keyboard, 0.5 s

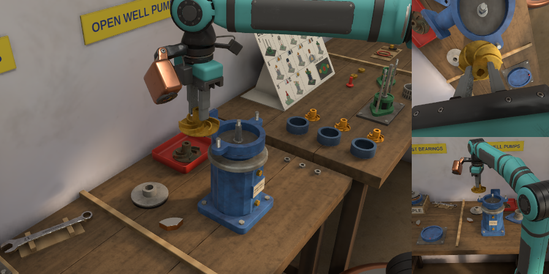R -19 434 808, 0 100 0, 60 0 -80, 27. Camera 1480, 0 53 85, 100 1 0

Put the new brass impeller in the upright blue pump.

> d69 r6 w27 e17 x27
